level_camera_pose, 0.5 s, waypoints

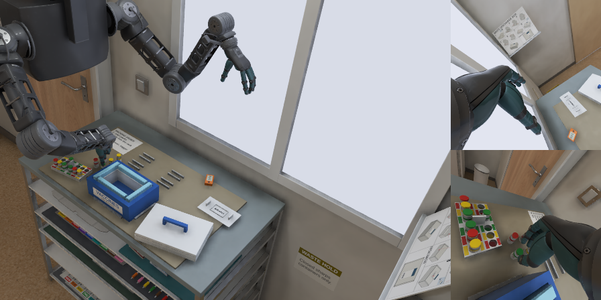R -407 1186 1420, 0 100 0, -23 0 97, 28, tips 15 25 124, 24 68 125, 6 68 125, -10 40 66. L 115 745 1380, 0 100 0, -77 0 63, 96, tips 15 12 123, 21 -106 124, 4 -106 125, -13 -107 122. Base. Camera 1270, 6 60 79, 99 -11 0
R398796605500600500477500597028t500500500i500500500m500500500r500500500 L529686595500600500423500563096t500500500i500500500m500500500r500500500 B500500500

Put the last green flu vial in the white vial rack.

R398803606500600500477500597016t500506500i500493500m500493500
